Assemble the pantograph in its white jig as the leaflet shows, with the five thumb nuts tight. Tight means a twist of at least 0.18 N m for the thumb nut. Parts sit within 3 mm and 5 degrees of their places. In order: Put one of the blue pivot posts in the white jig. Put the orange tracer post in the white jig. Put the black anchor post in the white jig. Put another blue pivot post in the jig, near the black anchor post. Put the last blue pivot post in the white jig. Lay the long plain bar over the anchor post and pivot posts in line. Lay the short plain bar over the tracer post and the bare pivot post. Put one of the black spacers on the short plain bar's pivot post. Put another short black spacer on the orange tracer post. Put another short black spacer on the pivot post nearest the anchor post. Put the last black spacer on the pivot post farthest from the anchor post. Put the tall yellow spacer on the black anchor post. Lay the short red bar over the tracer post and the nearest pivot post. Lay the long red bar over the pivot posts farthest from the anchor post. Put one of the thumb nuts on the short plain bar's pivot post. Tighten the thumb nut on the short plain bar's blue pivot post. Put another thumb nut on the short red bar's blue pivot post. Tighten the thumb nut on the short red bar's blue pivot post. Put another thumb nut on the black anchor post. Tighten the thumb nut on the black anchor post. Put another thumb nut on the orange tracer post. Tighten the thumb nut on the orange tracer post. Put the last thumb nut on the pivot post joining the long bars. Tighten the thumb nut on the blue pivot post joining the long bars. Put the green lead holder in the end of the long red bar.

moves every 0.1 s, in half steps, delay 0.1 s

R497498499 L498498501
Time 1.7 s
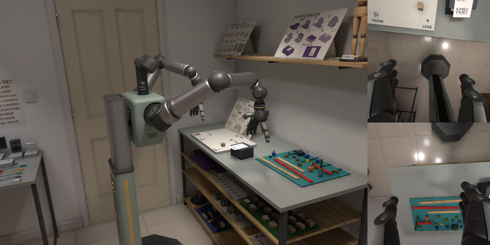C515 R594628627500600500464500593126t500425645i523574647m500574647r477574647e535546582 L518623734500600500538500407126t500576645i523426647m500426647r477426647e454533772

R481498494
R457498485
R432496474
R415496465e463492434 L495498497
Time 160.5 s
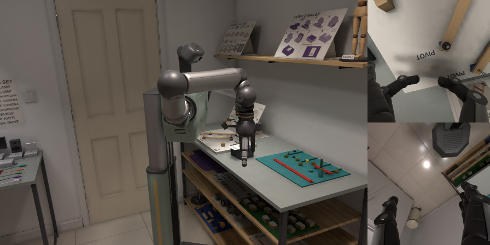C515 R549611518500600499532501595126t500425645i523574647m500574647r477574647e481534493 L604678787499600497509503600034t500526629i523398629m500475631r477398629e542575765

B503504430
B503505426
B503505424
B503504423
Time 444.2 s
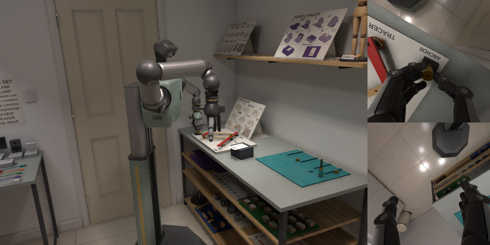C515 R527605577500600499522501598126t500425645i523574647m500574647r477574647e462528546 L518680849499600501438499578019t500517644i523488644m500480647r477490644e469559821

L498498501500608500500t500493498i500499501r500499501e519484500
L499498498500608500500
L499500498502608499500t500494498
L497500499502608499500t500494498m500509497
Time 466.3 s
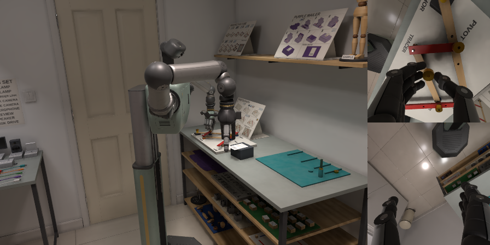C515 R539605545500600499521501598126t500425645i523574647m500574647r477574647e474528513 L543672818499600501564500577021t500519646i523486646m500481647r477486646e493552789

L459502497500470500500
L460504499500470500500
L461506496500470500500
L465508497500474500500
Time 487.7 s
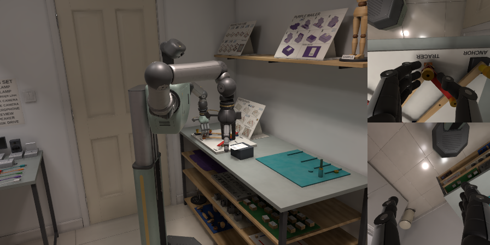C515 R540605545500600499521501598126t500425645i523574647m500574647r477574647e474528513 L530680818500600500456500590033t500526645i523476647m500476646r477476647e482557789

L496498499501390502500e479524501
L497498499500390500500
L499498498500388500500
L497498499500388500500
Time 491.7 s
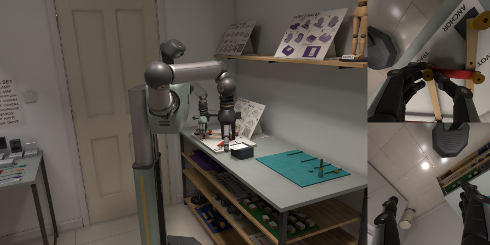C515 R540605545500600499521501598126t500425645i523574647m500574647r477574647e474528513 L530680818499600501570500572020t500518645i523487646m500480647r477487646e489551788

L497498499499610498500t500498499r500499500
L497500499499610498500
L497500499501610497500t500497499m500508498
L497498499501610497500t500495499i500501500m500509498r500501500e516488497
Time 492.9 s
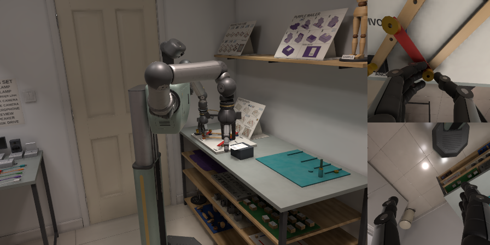C515 R540605545500600499521501598126t500425645i523574647m500574647r477574647e474528513 L530680817499600500535501406022t500519645i523487646m500480647r477487646e500544786

Lt500501500i500498500m500499500
Lt500502500i500497500m500498500r500497500
Lt500506500i500493500m500495500r500493500
Li500492501r500492501
Lm500498500r500493501
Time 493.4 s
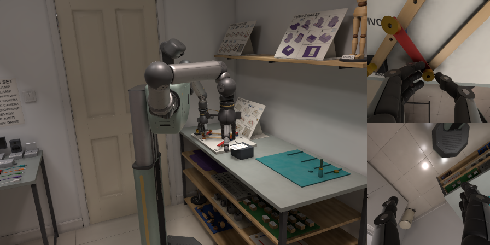C515 R540605545500600499521501598126t500425645i523574647m500574647r477574647e474528513 L530680817499600500535501406030t500524645i523481646m500476647r477481646e500544786

Lt500502500i500496501
hold
Li500498500
Lr500499500
Li500499500
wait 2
L498498501502456499500
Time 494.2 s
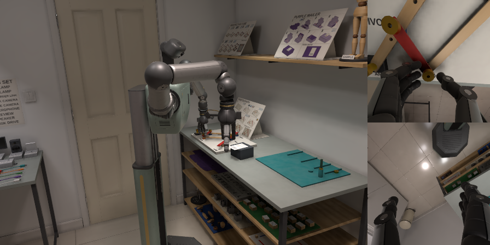C515 R540605545500600499521501598126t500425645i523574647m500574647r477574647e474528513 L530680817499600500535501406033t500526645i523476647m500476647r477476647e500544786

L498498501502410499500
L498496501500392500500e472512505
L500496500500392500500
L499498498500390500500
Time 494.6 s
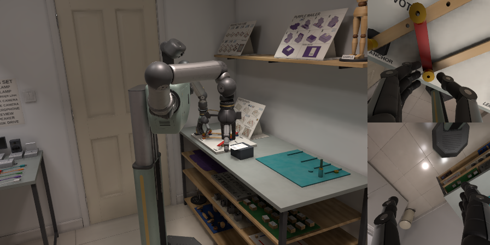C515 R540605545500600499521501598126t500425645i523574647m500574647r477574647e474528513 L530680817500600501583501445033t500526645i523476647m500476647r477476647e495546787

L497500499500390500500
L500498500500392500500
L498498501501392502500e480518504
L498498501501392502500
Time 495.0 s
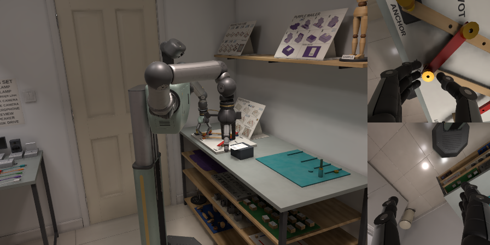C515 R540605545500600499521501598126t500425645i523574647m500574647r477574647e474528513 L530680817500600501599500514033t500526645i523476647m500476647r477476647e492548788

L498498501500392500500
L498496501500390500500e478518503
L497498499500392500500
L497498499500390500500
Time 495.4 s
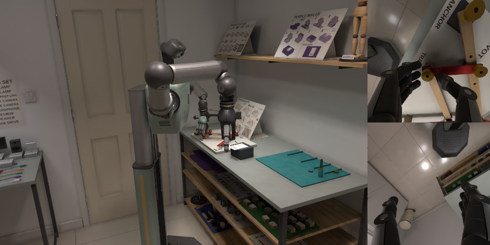C515 R540605545500600499521501598126t500425645i523574647m500574647r477574647e474528513 L530680818499600501550500587033t500526645i523476647m500476647r477476647e487553789

L497498499500390500500
L497498499498392501500e482522502
L497498499498392501500
L498496501500394500500
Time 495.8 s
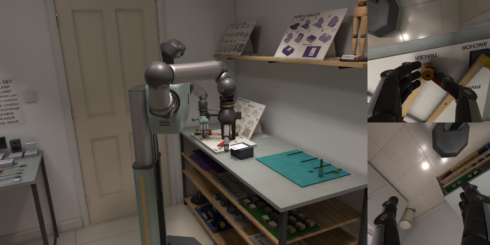C515 R540605545500600499521501598126t500425645i523574647m500574647r477574647e474528513 L530680818499600500480500598033t500526645i523476647m500476647r477476647e484556789

L496498501501392502500e479520501
L497498499501390502500
L499498498500392500500
L499498496500392500500e483524499
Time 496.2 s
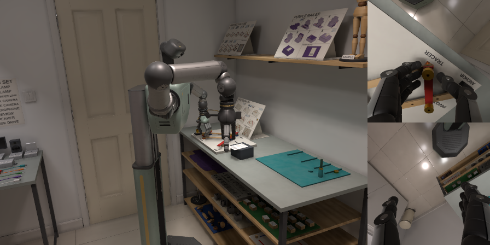C515 R540605545500600499521501598126t500425645i523574647m500574647r477574647e474528513 L530680818499600500410499544033t500526645i523476647m500476647r477476647e479561789

L497498497500392500500
L497498499500390500500
L497496499500392500500e485524499
L497498499500392500500
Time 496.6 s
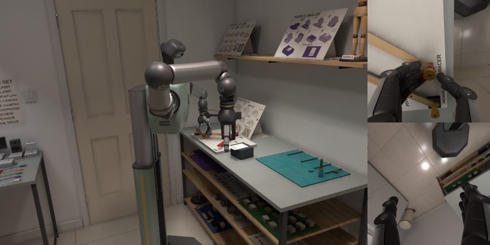C515 R540605545500600499521501598126t500425645i523574647m500574647r477574647e474528513 L529680817499600500406500465033t500526645i523476647m500476647r477476647e475567789

L499498498500392500500t500498500i500502500m500503500r500502500
L497498499500390500500t500495500i500505500m500506500r500505500e484532497
L500496500500398500500
L498498501500436500500t500495500i500505500m500506500r500505500
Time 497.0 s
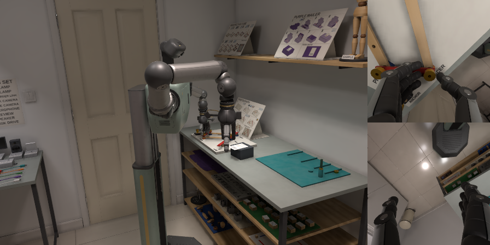C515 R540605545500600499521501598126t500425645i523574647m500574647r477574647e474528513 L530680817500600501461500408027t500523645i523479647m500479647r477479647e472573788

Lt500499500i500501500m500501500r500501500
Lt500496498i500501499m500502499r500501499
L499498498t500492497i500502499m500503498r500502499
L499498498499508498500t500488496i500504499m500505498r500504499
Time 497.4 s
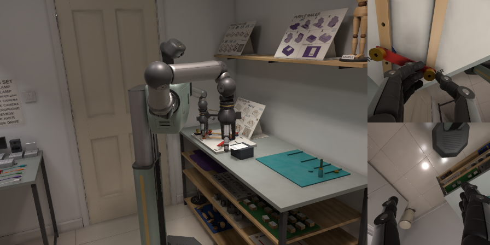C515 R540605545500600499521501598126t500425645i523574647m500574647r477574647e474528513 L530680817499600501479500402023t500522645i523481646m500482647r477481647e472573788

L497498499499546498500i500504499r500504499
L498498501500586500500i500504499m500507498r500504499
L498498501502604499500t500490497i500503499m500509498r500503499e511476503
L498498501502610499500i500503499m500510497r500503499
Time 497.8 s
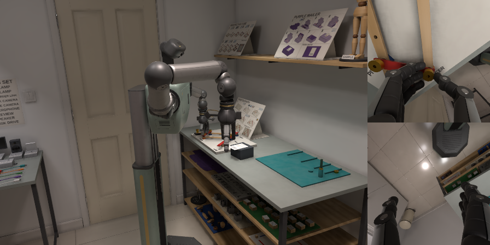C515 R539605545500600499521501598126t500425645i523574647m500574647r477574647e474528513 L529680817499600500440500420020t500518644i523486645m500481646r477486645e474569788

L498498501500610500500t500490496
L501498502500610500500t500490496r500502500e518476503
L500498500499608498500
L500498500499608498500
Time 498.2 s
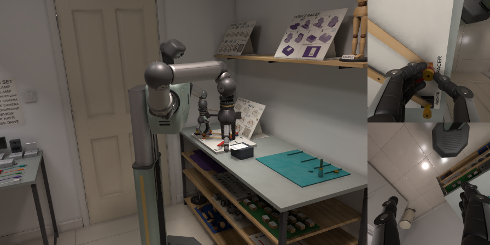C515 R540605545500600499521501598126t500425645i523574647m500574647r477574647e474528513 L529680817499600500401499488019t500518644i523488644m500481647r477488645e477564789

L498498501500610500500t500490497e517476501
L500498500500608500500
L500498500500610500500
L500498500500610500500t500492497m500511497e519480500
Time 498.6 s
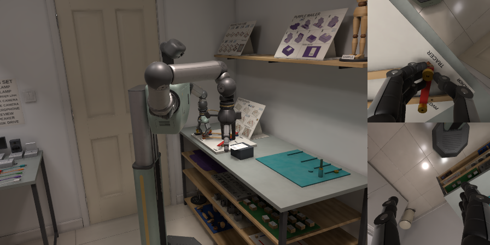C515 R540605545500600499521501598126t500425645i523574647m500574647r477574647e474528513 L529680817499600500424499565019t500518644i523488644m500481647r477489645e481559789

L500498500501608497500t500493497m500510497r500499500
L500498500501608497500t500494498i500499501m500509498
L497498499500610500500
L497500499500608500500t500495498m500510497e516486499
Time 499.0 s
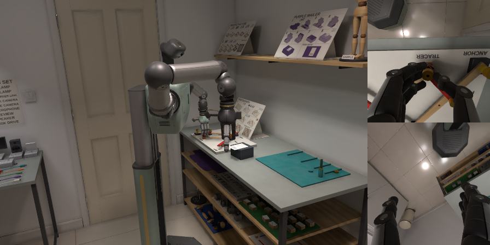C515 R540605545500600499521501598126t500425645i523574647m500574647r477574647e474528513 L530680818499600500495500600020t500517644i523487645m500480647r477488645e486554789

L497500499500608500500m500511497
L499498498501608497500m500510497
L497500499501608497500
L497498499500608500500e514486498
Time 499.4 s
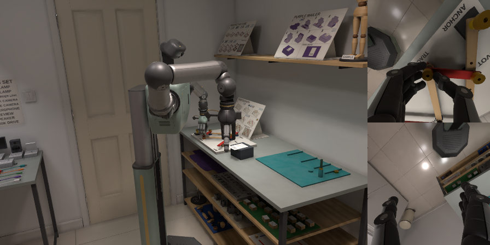C515 R540605545500600499521501598126t500425645i523574647m500574647r477574647e474528513 L530680818499600500561500579020t500518644i523487645m500480647r477488645e488552788

L497500499500608500500m500510497
L497500499499608498500
L497498499501610497500
L497498499501608497500
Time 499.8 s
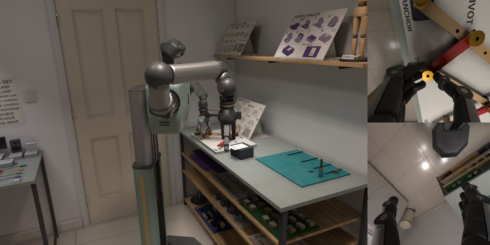C515 R540605545500600499521501598126t500425645i523574647m500574647r477574647e474528513 L530680817499600500600501499020t500518644i523487645m500481647r477488645e494548788

L497498499500608500500e518488496
L497500499500610500500
L497500499499608498500t500493498i500501500m500510497
L496498499499600498500t500495498m500508498
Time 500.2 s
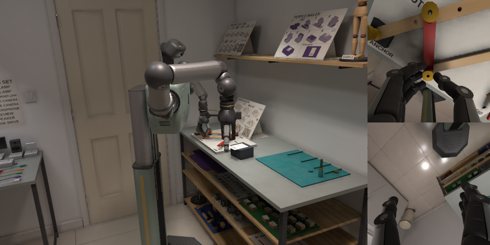C515 R540605545500600499521501598126t500425645i523574647m500574647r477574647e474528513 L530680817499600501568501427020t500518644i523487645m500481647r477488645e498545787

L496498499499564498500t500498499i500501500m500503499
Lt500501500i500499500m500499500
Li500498500r500499500
L497498499500500500500t500501500m500499500r500498500
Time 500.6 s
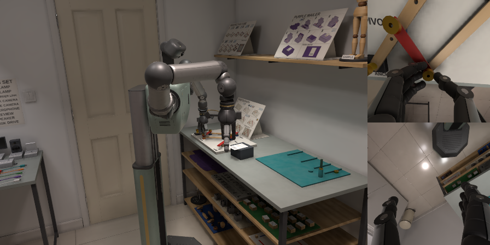C515 R540605545500600499521501598126t500425645i523574647m500574647r477574647e474528513 L530680817500600500536500407021t500519645i523487645m500481647r477488645e500544786

Lt500501500i500497500m500499500
Lt500503500i500496500m500497500r500496500
Lt500506500i500493501m500495500r500492501
Li500493501m500497500r500492501
Lt500503500i500494501r500493501
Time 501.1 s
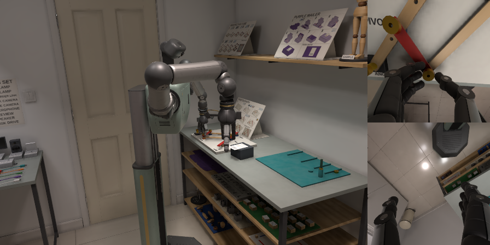C515 R540605545500600499521501598126t500425645i523574647m500574647r477574647e474528513 L530680817500600500536500407027t500522645i523483645m500477647r477484645e500544786

hold
Lr500497501
hold
Li500499500
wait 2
L498498501500456500500e487510504
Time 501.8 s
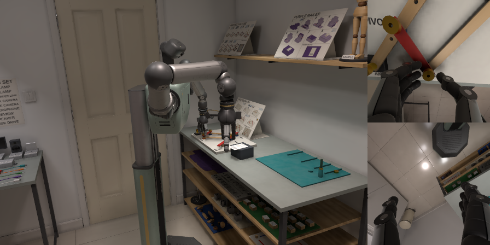C515 R540605545500600499521501598126t500425645i523574647m500574647r477574647e474528513 L530680817500600500536500407032t500525645i523477646m500476647r477476647e500544786

L498498501501412502500
L500498500500394500500
L497498499500394500500
L500498500501394502500e478516505
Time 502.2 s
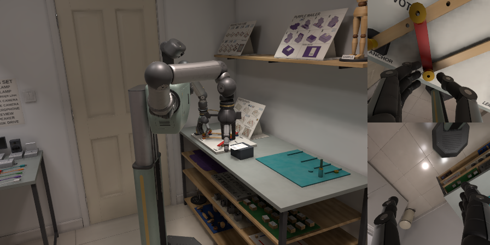C515 R540605545500600499521501598126t500425645i523574647m500574647r477574647e474528513 L530680817500600500578500437032t500525645i523476646m500476647r477476647e497546787

L500498500501394502500
L500498500500394500500
L496498501500394500500
L498498501501394502500e480518504
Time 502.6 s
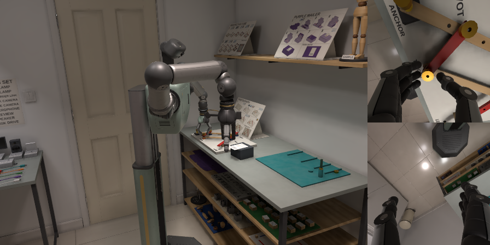C515 R540605545500600499521501598126t500425645i523574647m500574647r477574647e474528513 L530680818500600500598500522032t500525645i523476646m500476647r477476647e491549788

L498498501501394502500t500498500i500501500m500503499r500502500
L499498498500392500500t500495500i500504500m500506499r500505500
L497498499500400500500m500506500
L497498499500438500500t500495500i500504500m500501500r500505500
